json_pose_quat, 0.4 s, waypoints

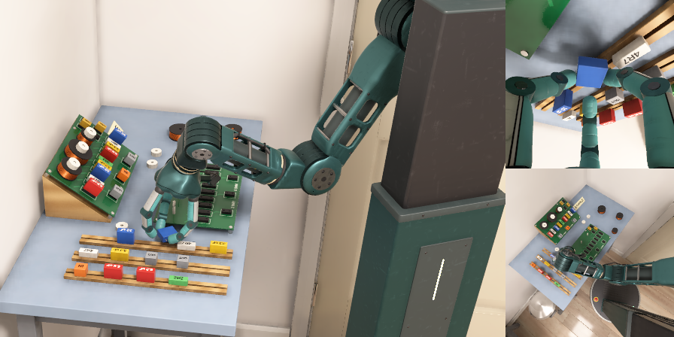R 107 474 39, -11 33 -94, -97 17 18, 31, tips 0 -25 152, 22 13 152, -18 11 150. Base. Camera -1089 795 949, 79 -33 -52, -35 -93 7
{"arm": {"position": [0.107, 0.474, 0.039], "rotation": [0.061, -0.623, 0.762, 0.165], "gripper": 0.031, "thumb": [0.000, -0.025, 0.152], "index": [0.022, 0.013, 0.152], "middle": [-0.018, 0.011, 0.150]}, "base": [0.000, 0.000, 0.000]}

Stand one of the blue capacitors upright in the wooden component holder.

{"arm": {"position": [0.099, 0.481, 0.033], "rotation": [0.070, -0.583, 0.793, 0.161], "gripper": 0.016, "thumb": [0.000, -0.022, 0.150], "index": [0.018, 0.010, 0.150], "middle": [-0.019, 0.011, 0.150]}, "base": [0.000, 0.000, 0.001]}
